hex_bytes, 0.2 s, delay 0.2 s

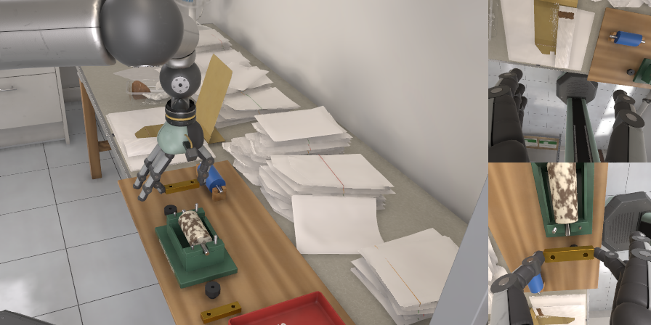R -95 587 850, 0 100 -1, -91 0 -41, 69, tips 0 -45 145, 23 88 141, 0 41 147, -23 86 141. L -218 406 1177, 0 100 0, 48 0 -88, 126, tips 0 76 145, 23 -74 147, 0 -74 147, -23 -74 147. Base. Camera 726, 3 53 85, 100 -6 0

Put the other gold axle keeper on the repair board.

67C81F81480080080092D8008008008007DA8188008008008008008008027F8802800800800000800800800800800800800800800800800800800800800
